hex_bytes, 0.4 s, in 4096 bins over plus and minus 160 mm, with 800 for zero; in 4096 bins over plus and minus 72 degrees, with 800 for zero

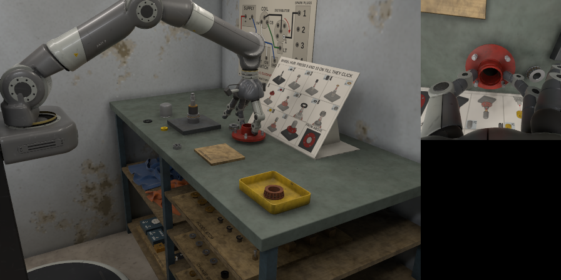R 134 432 1322, 0 100 0, -46 0 89, 52, tips 0 -40 176, 30 122 159, 0 36 178, -30 124 157. Base. Camera 484, 0 35 94, 100 1 0

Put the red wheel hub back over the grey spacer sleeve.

8028077E1800800800C5680094676B80076487A80064B6F7800781861800800800
